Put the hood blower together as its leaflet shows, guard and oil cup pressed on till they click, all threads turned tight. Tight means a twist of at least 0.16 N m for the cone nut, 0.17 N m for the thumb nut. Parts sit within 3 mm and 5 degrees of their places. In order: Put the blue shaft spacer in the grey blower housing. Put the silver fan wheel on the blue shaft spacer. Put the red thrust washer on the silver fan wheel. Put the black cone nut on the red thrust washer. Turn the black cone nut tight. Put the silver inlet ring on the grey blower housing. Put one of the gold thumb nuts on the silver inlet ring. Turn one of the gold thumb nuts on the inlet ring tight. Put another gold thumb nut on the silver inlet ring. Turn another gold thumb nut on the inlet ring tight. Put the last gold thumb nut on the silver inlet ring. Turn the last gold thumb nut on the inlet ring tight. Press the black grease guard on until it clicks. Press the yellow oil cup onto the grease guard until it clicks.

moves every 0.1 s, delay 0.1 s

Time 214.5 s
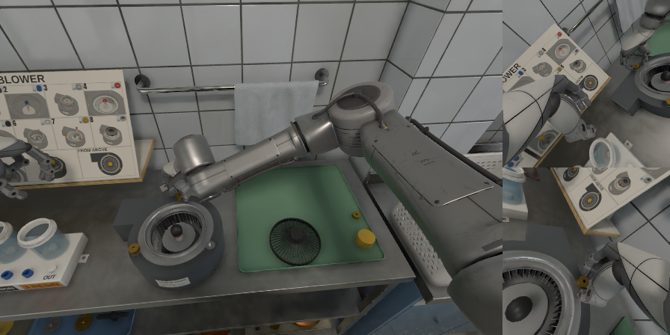C544 R446638365502600500422502563030t515527634i526574636m507573635r489543568e548558339 L380598339500600500474500403040t514478634i525421635m507421635r489457571e346528232

R501497499499472502500
R501498499499476502500
R501498501500477501500e483479497
R501497501501477500500e492502499
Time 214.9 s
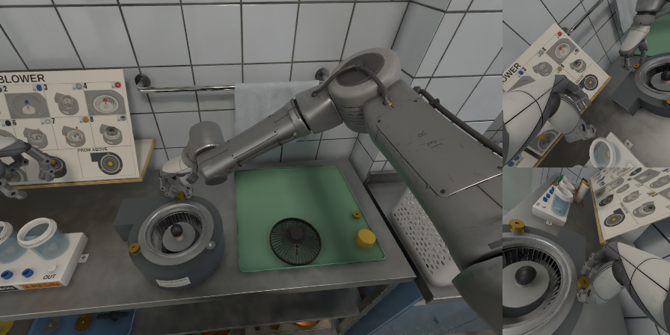C544 R446638365501600499404501528030t515527634i526574636m507573635r489543571e546545339 L380598339500600500474500403040t514478634i525421635m507421635r489457571e347528232

R500499498500476500500e504532501
R501500497499475500500e507548500
R502499498499474500500e500549497
R502500499500469500500t501504500i500496500m500497500
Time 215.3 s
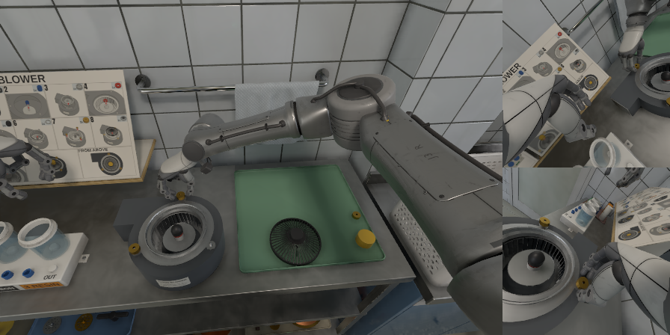C544 R446638366500600500400500492030t515527634i526574636m507573635r489543571e547555339 L380598339500600500474500403040t514478634i525421635m507421635r489457571e347528232

R501501499500459499500t501506500i500494500m500495500
R500500498500460499500i500494500
R500500496499476500500t501504500i500499499m500495500
Rt500499500m500495500
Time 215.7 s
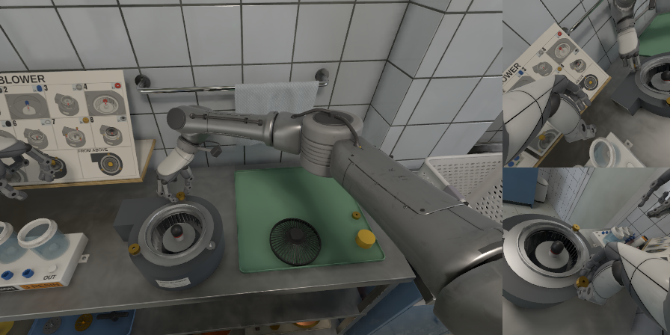C544 R446638366500600500418500442021t515532634i526569636m507569635r489543571e535568336 L380598339500600500474500403040t514478634i525421635m507421635r489457571e347528231

hold
Rt500502499m499500500
Rt501509498i499497500m500498499
Rt501515496i499494499m500494497r500500497
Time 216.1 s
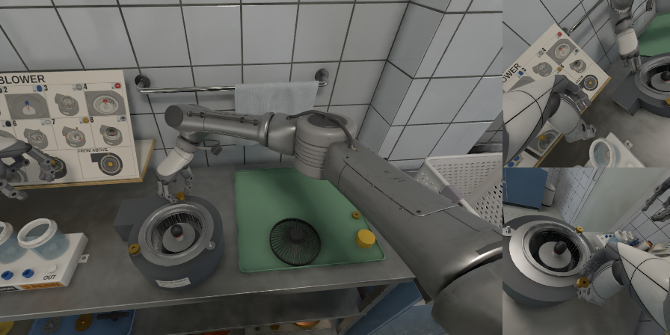C544 R446638365500600499423499437021t515531634i526570635m507567636r489543571e533569335 L380598339500600500474500403040t514478634i525421635m507421635r489457571e347528232

R502499499501508500500t502518495i499492498m500491496
R502499500501528499500t501513497i499496499m499493498r500500497
R502499499500542500500t501512497m499494498r500500497e540481510
R502499499500540501500t501513496i499495498m499493497r500500497e529471508
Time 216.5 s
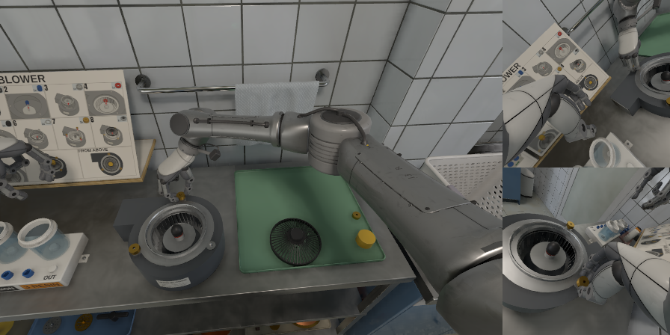C544 R446638366501600500408501460017t516533634i525568635m507566635r489543568e539568336 L380598339500600500474500403040t514478634i525421635m507421635r489457571e347528232

R502499499500532501500t501515496i499494498r500500497
R501499499500529501500t501516495i499493498m500492496r500501497e503467503
R501499499501528501500t501516495r500501497
R502499498500526500500t501516495m500493497r500501497
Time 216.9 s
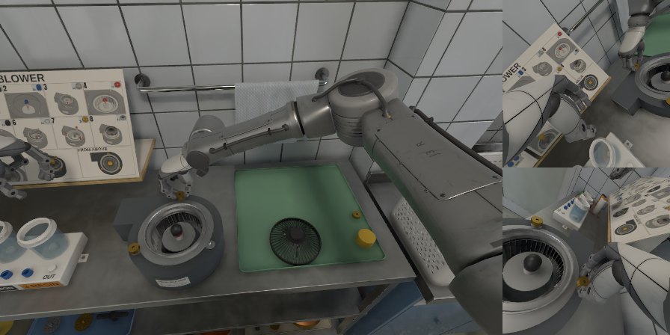C544 R446637366501600499400501509017t516534634i525568635m506565635r489544563e547552339 L380597339500600500474500403040t514478634i525421635m507421635r489457571e347527232

R502499498500526500500t500516495r500501498
R501499498500526501500t500515495
R501499498500529501500t500515495r500502499
R501499499500540500500t500515495e498530497
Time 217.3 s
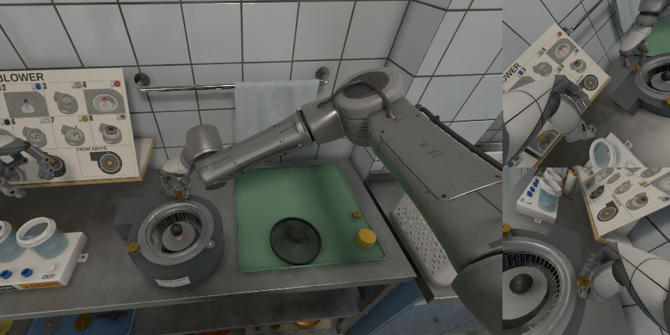C544 R446637365501600499411501546016t516534634i525568635m506566635r489545561e550553339 L380597339500600500474500403040t514478634i525421635m507421635r489457571e347527231

R501499499501550500500t500515496m500492497
R501499499501554500500t500515496e472524494
R501499499501555499500t500515495e461517492
R501499499501555499500t500515495
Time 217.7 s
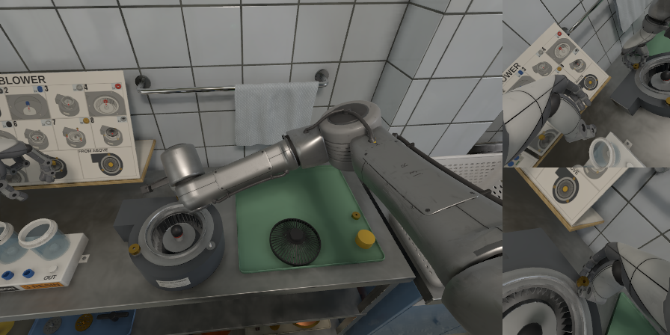C544 R446639365499600499456501590017t516534634i526568635m506566635r489547560e546566338 L380599339500600500474500403040t514478634i525421635m507421635r489457571e346528232

R502499499500550499500t500511497i499495499m500495498e453513487
R502499499500530498500t500504500i500499500m500499500
Rt500501500i500501500m500501500
Rt500500499m500501500
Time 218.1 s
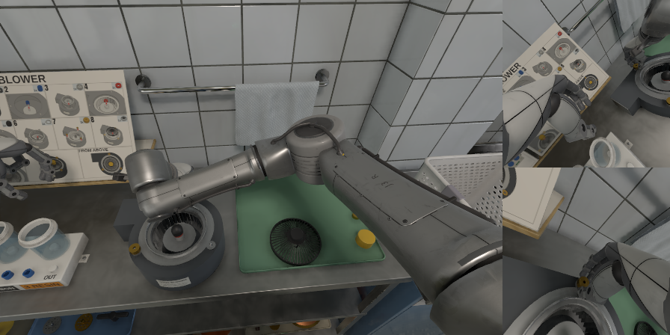C544 R447638365499600500522501598018t516532635i526568635m506566635r489547560e531570334 L380598339500600500474500403040t514478634i525421635m507421635r489457571e347528232

R502499499500494499500i500502500m500501500
R501498499500474500500t500500499m500501500
R501497500500455500500t500497500i500504500m500504500e538488511
R502497499500447501500t499496501m500505500
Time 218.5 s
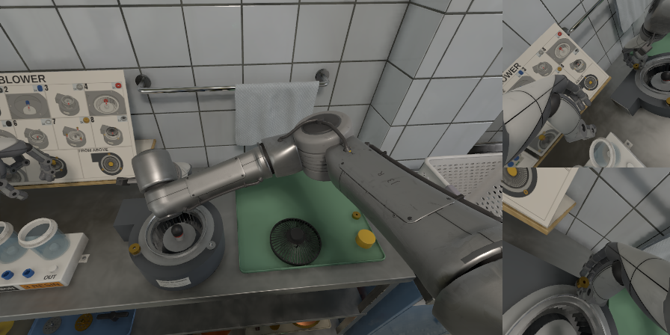C544 R447638365500600500496500600022t515531634i526570635m506568635r489547560e534569335 L380598339500600500474500403040t514478634i525421635m507421635r489457571e347528232

R502497499499446501500i500502500e540484508
R502499499499446501500t500498500m500503500r500499503
R501499499499448501500r500498505e517473504
R501498499499458502500i500501500r500499506
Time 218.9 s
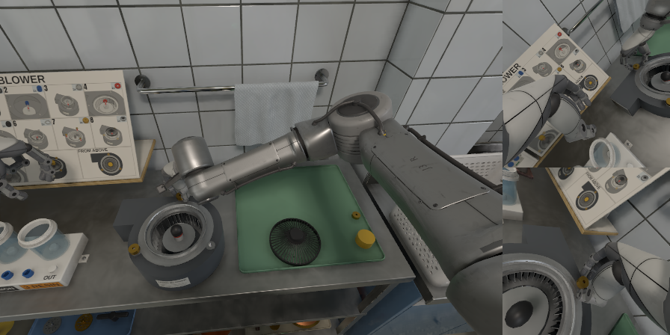C544 R446638365502600500432501573029t515527635i526573635m506573635r489546561e549562339 L380598339500600500474500403040t514478634i525421635m507421635r489457571e346528232

R501497499499470502500r500499506
R501498499499474501500r500499505
R501498501499475501500r500499504
R501497501500476501500e487495499
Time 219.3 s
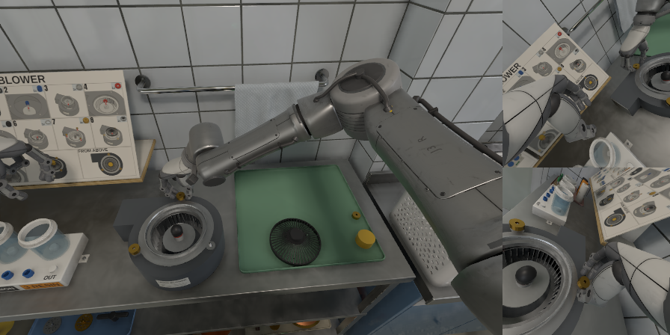C544 R446638365501600499403501523030t515527634i526574635m506573635r489544569e548549339 L380598339500600500474500403040t514478634i525421635m507421635r489457571e346528232

R500498499501475500500e501531501
R501499498500474500500e503547500
R502499498499474500500e497549497
R502499499500468500500t501503500i500497500m500496500
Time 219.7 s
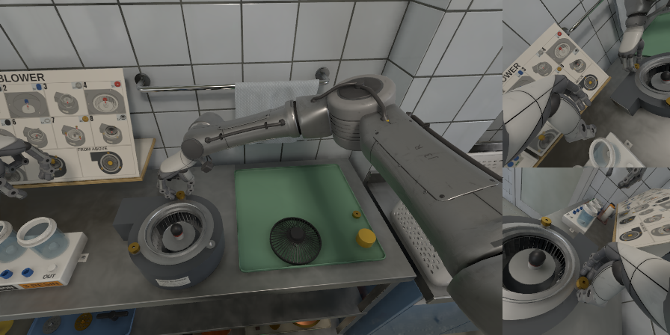C544 R446637366500600500400500490030t515527634i526574635m506573635r489544571e547555339 L380598339500600500474500403040t514478634i525421635m507421635r489457571e347528232

R501502498500457499500t501504500i500496500m500495500
R500500497499461500500t501504500i500496500
R500500496499480500500t501504500i500495500m500495500
R502500498500494499500t500499500i500496500m500495500
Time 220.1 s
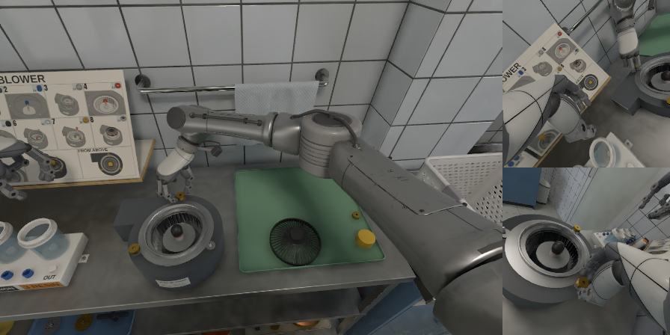C544 R446638365499600499422499438022t515530634i526570635m506569635r489544571e535569335 L380598339500600500474500403040t514478634i525421635m507421635r489457571e347528231

Ri500495500m500495500
Rt500501500i500499500m501500500
Rt501507499i499497499m500497498
Rt501514497i499495498m500494497r500500497
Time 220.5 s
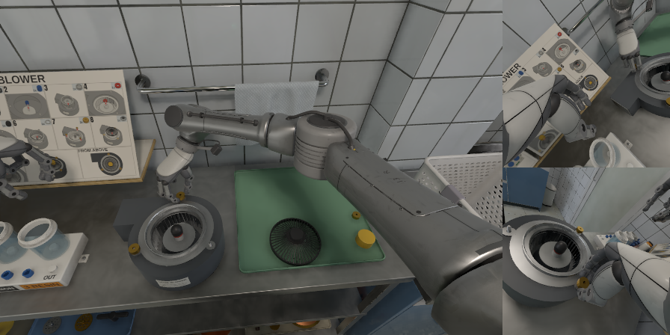C544 R446638365500600500423499436020t515530634i526567636m507566636r489544571e533569335 L380598339500600500474500403040t514478634i525421635m507421635r489457571e347528232

R502499500500512499500t501517495i498492497m499492496
R502499501501533499500t501516495r500500497
R502499500501543500500t501512497i499494498m500494498r500500497e539477511
R503498499500538502500t501513497i499492498m500493498r500500497
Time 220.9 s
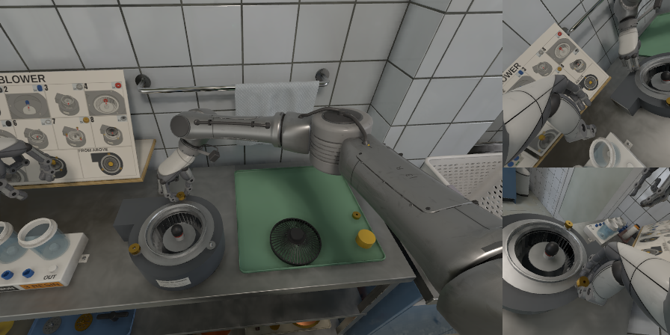C544 R446639366502600500407502463016t516533634i525567635m506565635r489544568e540567337 L380598339500600500474500403040t514478634i525421635m507421635r489457571e347528232

R502499499500531501500t501515496i499491497m500492497r500500497e513468504
R501499500501529501500t501515495i498490497m500491496r500501497
R502499499501528501500t501515495r500501497e498466500
R503499498500526501500t501516495i498491497r500501497
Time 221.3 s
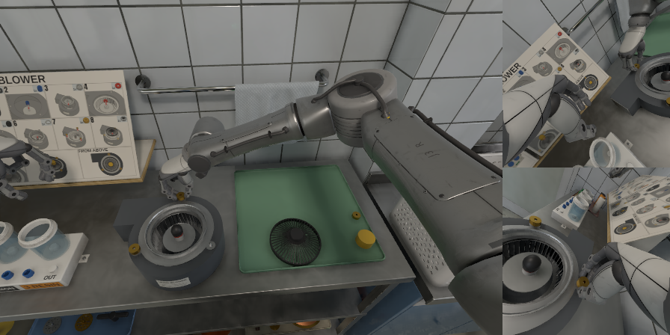C544 R446639366501600500400501505016t516533634i526566635m507565635r489544564e547553339 L380598339500600500474500403040t514478634i525421635m507421635r489457571e347528232

R502499498500525500500t500516495
R502499498500526500500t500515495r500501498
R502499498500531500500t500515496
R502499498501542500500t500515496e497533497
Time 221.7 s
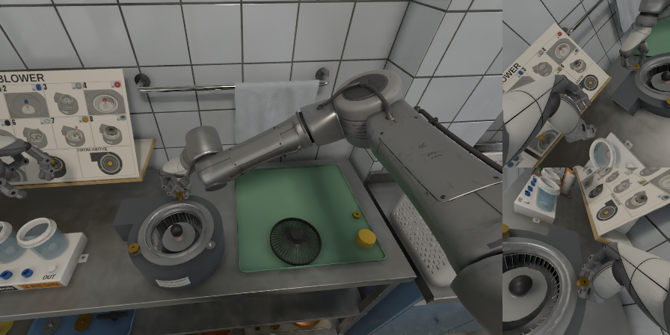C544 R446638365501600499413501549016t516533634i526567635m507566635r489546561e550553339 L380598339500600500474500403040t514478634i525421635m507421635r489457571e347528231

R502499499501551500500t500515495e483529495
R502499499501555500500t500515495e467520494
R502499499501555499500t500515495
R501499499501555499500t500515496r499501500
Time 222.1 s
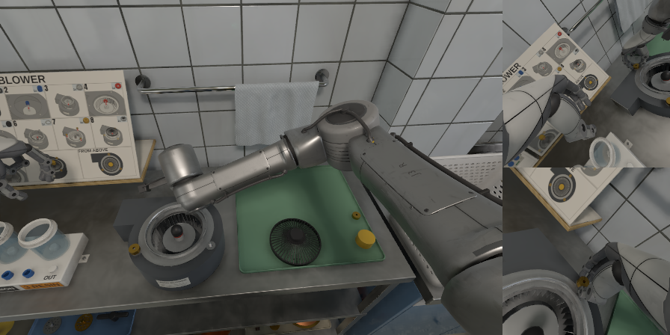C544 R446639366499600499470501595017t516533634i526567635m507565635r489546560e545565338 L380598339500600500474500403040t514478634i525421635m507421635r489457571e347528232

R502499498501547498500t500509497i499495498m500495498e456514486
R502498498500525498500t500502499i500499500m500499500r501500500
Rt500501500i500501500m500501500r501499500
R502498499500500499500t500501500i500501500m500501500
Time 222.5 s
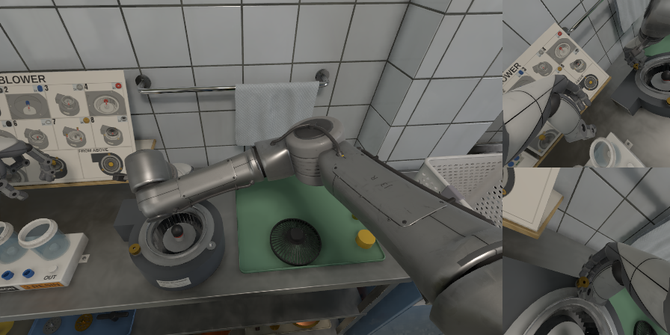C544 R447639365499600499522501597018t515531634i526567635m507566635r489547560e531571334 L380599339500600500474500403040t514478634i525421635m507421635r489457571e347528232

R502498499501490499500t500500499i500502500m500501500
R501498499501470500500t500500499m500502500
R501497499500453500500t499496500i500504500m500505500e537485512
R502497499499446501500t499495501i500505500m500507500r500499504
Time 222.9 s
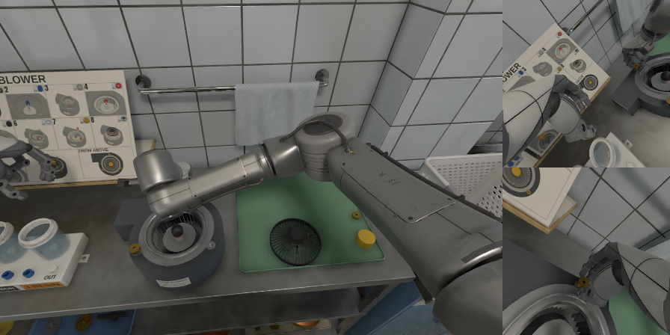C544 R447638366500600500493500600022t515531633i526569635m507568635r490546560e535570335 L380598339500600500474500403040t514478634i525421635m507421635r489457571e347528232

R502497499499445501500t499494501i499504500r500499506e537483508
R502498499499445501500r499499507
R501498499499450501500t500499500r500499506e516474503
R501498500499461502500t500502500m500499500r500499505
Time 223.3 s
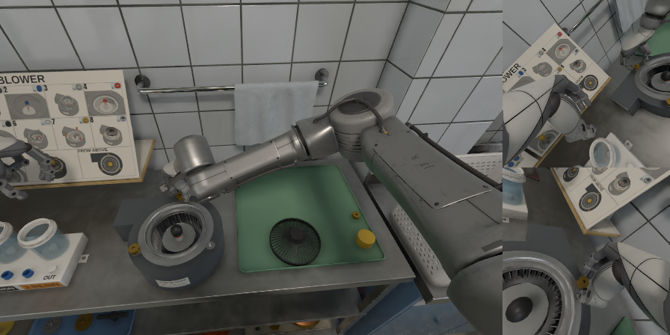C544 R446638365502600500422502563032t514525634i526573635m507574635r489544567e549561339 L380598339500600500474500403040t514478634i525421635m507421635r489457571e346528232

R500498500499471502500
R501498499499474502500e483468499 Le499504502
R501498501500475501500r500500501
R501497501501476501500e490500499
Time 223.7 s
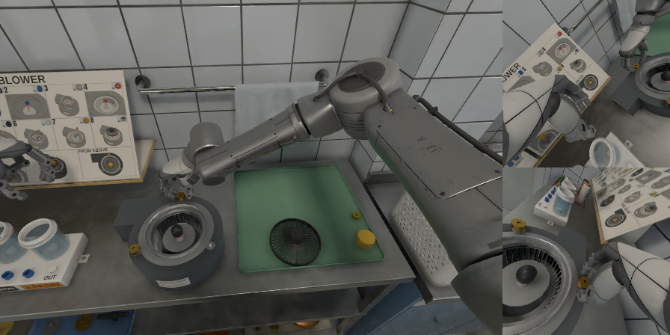C544 R446638365501600499402501522030t515527634i525574635m507573635r489544571e548549339 L380599339500600500474500403040t514478634i525421635m507421635r489457571e347528232

R500498498500475500500e503537501
R501499498499474500500e505552499
R502499499499473500500t500501500i500499500m500499500e494548496
R502500500500465499500t501505500i500496500m500495500
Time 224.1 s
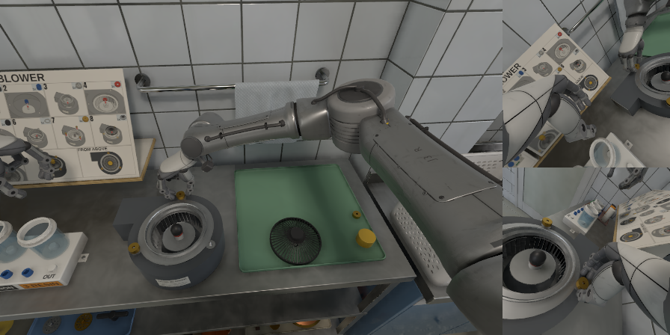C544 R446638366500600500401500484030t515527634i525574635m507573635r489544571e547557339 L380598339500600500474500403040t514478634i525421635m507421635r489457571e347528231

R501501498500456499500i500495500
R500500496499465500500t501505500i500495500m500495500
R501500496499483500500t501504500i500501500m500494500
Rt500500499i500502500m500495500
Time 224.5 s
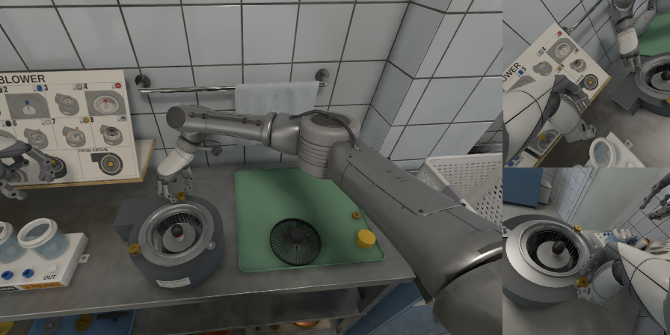C544 R446638365499600499422499437021t515531635i526569635m507568635r489544571e535569335 L380599339500600500474500403040t514478634i525421635m507421635r489457571e347528231

Rm500494500
R502500499t501506498i500496499m499497498r500500499
Rt501513497i499492498m499494496r500500497
Rt502519495i499490498m499492495
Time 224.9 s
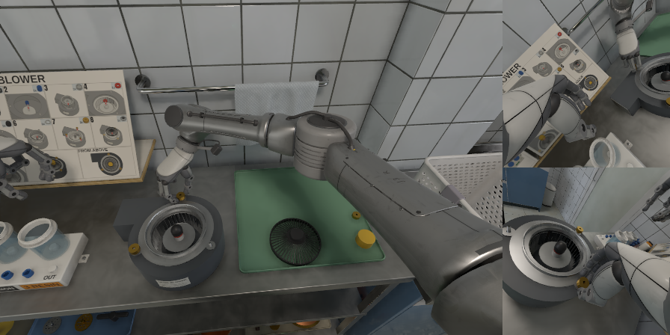C544 R446638365500600499423499436021t515531634i526570635m507566636r489544571e532569335 L380598339500600500474500403040t514478634i525421635m507421635r489457571e347528232

R502499500501516499500t502518495i499493498m500491496r500500497
R502499500501538499500t501514497i499495499m500493497r500500497e539489511
R502499499501543501500t501511498i499496499m500494498r500500497e537475511
R502499499500536502500t501513497i499494499m500493498r500500497
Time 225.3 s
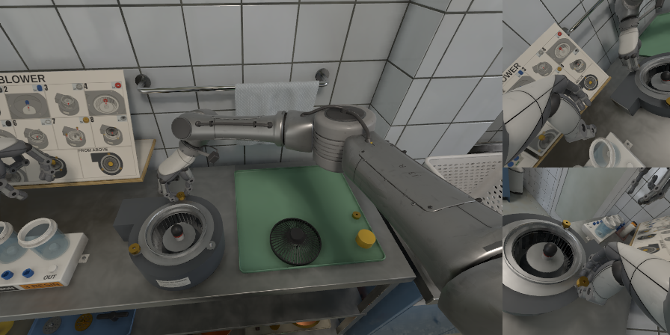C544 R446638366502600500409502459017t516533634i526567635m507566635r489544567e541566337 L380598339500600500474500403040t514478634i525421635m507421635r489457571e347528232

R502500499500530501500t501515496i499493498m500492497r500501497e509471504
R501500499500528501500t501516495i499492498m499490496r500501497e500464502
R502499499500527501500t501516495r500501497
R502500498500526500500t501516495m499491496
